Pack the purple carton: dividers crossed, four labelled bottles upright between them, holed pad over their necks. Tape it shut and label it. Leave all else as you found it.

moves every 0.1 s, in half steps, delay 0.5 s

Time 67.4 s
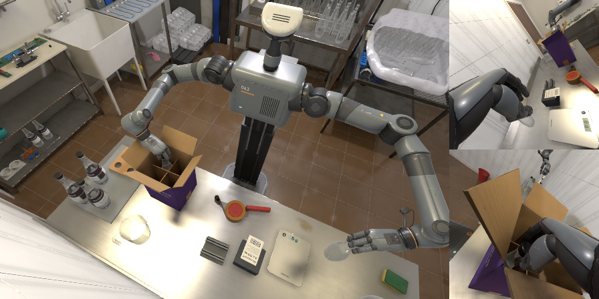C555 R435730397508600496581491442028t517523624i525568625m506567625r486543556e440684492 L624702294463593497592537507020t517472624i525435625m506435625r486434621e660646378

Rt500501500r500499505
hold
hold
hold
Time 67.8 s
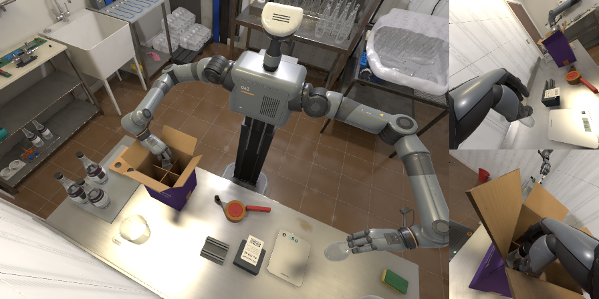C555 R435730397508600496581491442041t517518623i526575625m506576625r487542561e440684493 L624702294463593497592538507020t517472624i525435625m506435625r486434621e660646378

hold
R498500498
hold
R498500500
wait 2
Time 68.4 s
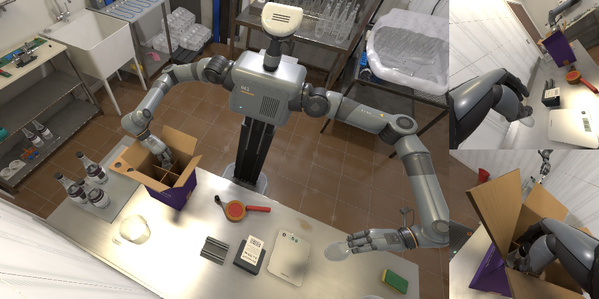C555 R435730397508600496581491442040t517519623i526575625m506575624r487540567e440684493 L624702294463593497592537507020t517472624i525435625m506435625r486434621e660646378

R500482500
R500460502
R502434502
R502414500
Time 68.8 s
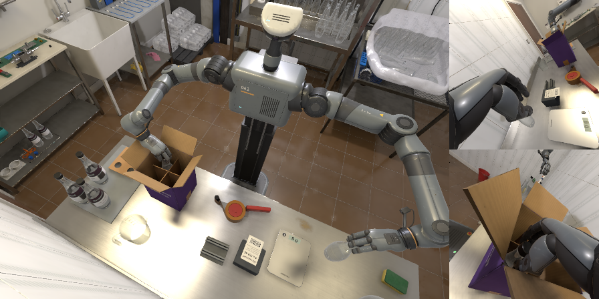C555 R434730397508600496581491442040t517519623i526575625m506575624r487540567e440684492 L624702294463593497592537507020t517472624i525435625m506435625r486434621e660646378

R500400500
R498396500500502500500t500498500i500502500m500502500
R486402499500510500500e484468495
R474412496498518500500e486470495
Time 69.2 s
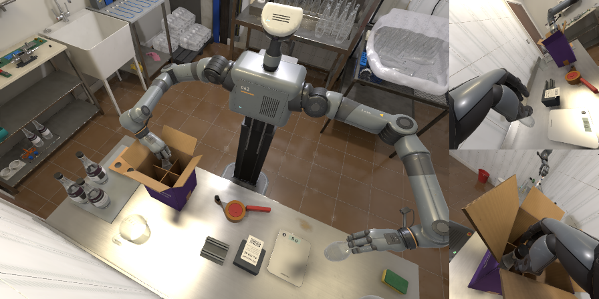C555 R434724397508600496581491442040t517519623i526575625m506575624r487540567e439683492 L624702294463593497592537507020t517472624i525435625m506435625r486434621e660646378

R460436496496526500500
R450458493494532500500
R446478495494536500500
R446492495494536500500
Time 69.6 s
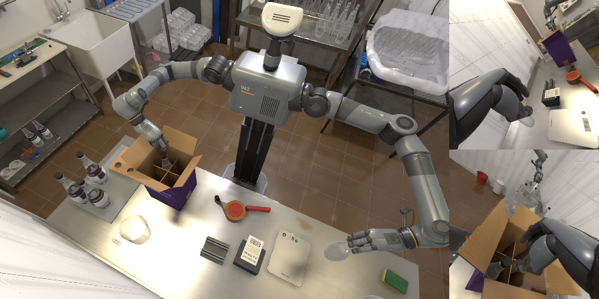C555 R434702397508600496580491440041t517518623i526576625m506576624r487540567e436678492 L624702294463593497592538507020t517472624i525435625m506435625r486434621e660646378

R446498495494536500500
R446502495494536500500
R446502497494536502500
R444502497494536502500
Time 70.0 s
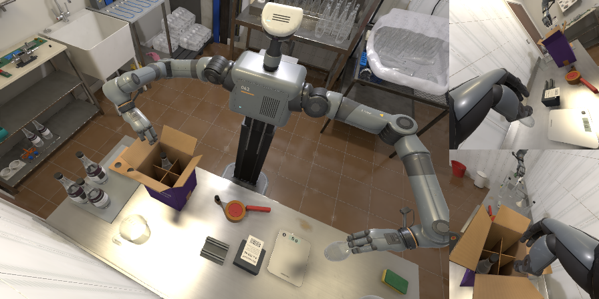C555 R425689395506599491565489425043t517517623i526577625m506577625r487540567e435674492 L624702294463593497592538507020t517472624i525435625m506435625r486434621e660646378

R444502499496536502500e505498512
R446502499496536502500e505496512
R446502499494536502500e506500508
R444502501494536500500
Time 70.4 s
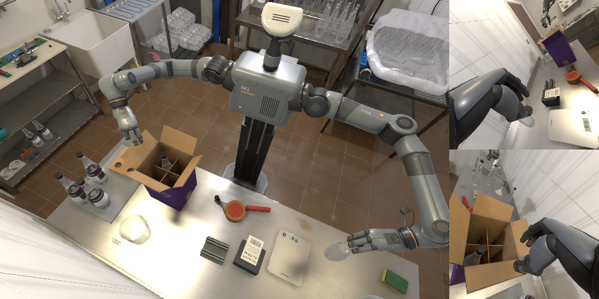C555 R412689394503599486542485411043t517517623i526577625m506577625r487540567e436676494 L624702294463593497592538507020t517472624i525435625m506435625r486434621e660646378

R444502501494536502500
R444502501494536502500
R444504503494536502500
R444502503494536502500
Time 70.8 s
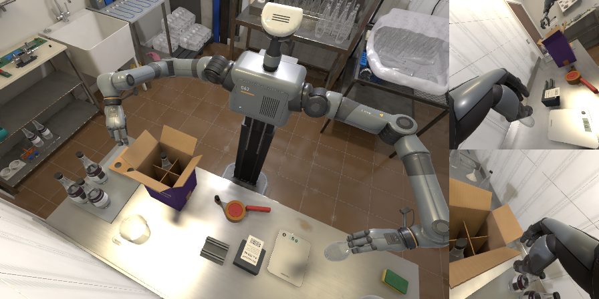C555 R400690394498598482516483403043t517517623i526577625m506577625r487540567e438676496 L624701294463593497592537507020t517472624i525435625m506435625r486434621e660646378

R444502505494536502500
R444502505494536502500
R442502505494538502500
R442502505494538502500
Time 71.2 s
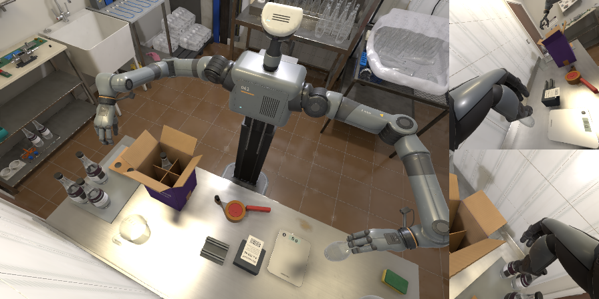C555 R387690394492598479489478403043t517517623i526577625m506577625r487540567e438676497 L624702294463593497592537507020t517472624i525435625m506435625r486434621e660646378

R442506507494536500500
R440510506494536500500
R438514506496536502500
R434520506496536502500
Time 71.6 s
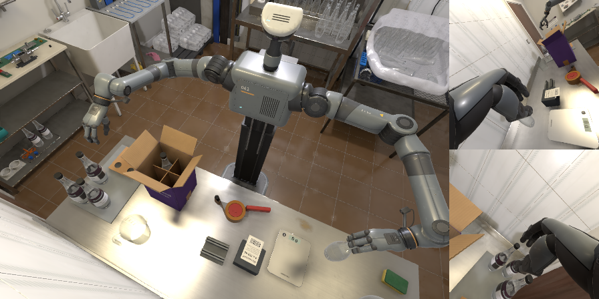C555 R374691395486597478463474411043t517517623i526577625m506577625r487540567e438677497 L624702294463593497592538507020t517472624i525435625m506435625r486434621e660646378

R432532506494536502500
R430546504494534502500
R434560500496528502500
R442568497498520502500
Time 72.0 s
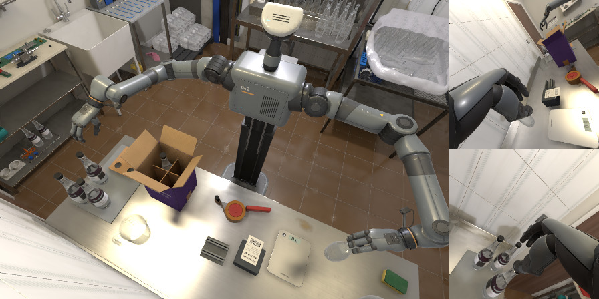C555 R361693396480596479440471425043t517517623i526577625m506577625r487540567e437678494 L624702294463593497592538507020t517472624i525435625m506435625r486434621e660646378

R462560496498512502500
R480542497
R492520500
hold
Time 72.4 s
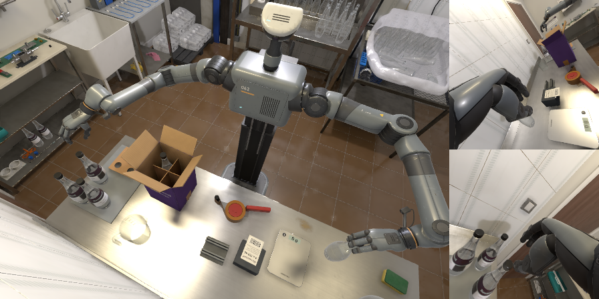C555 R346701398474595482423468444043t517517623i526577625m506577625r487540567e436682487 L624702294463593497592537507020t517472624i525435625m506435625r486434621e660646378

hold
hold
R498514498e498498500
R496530496
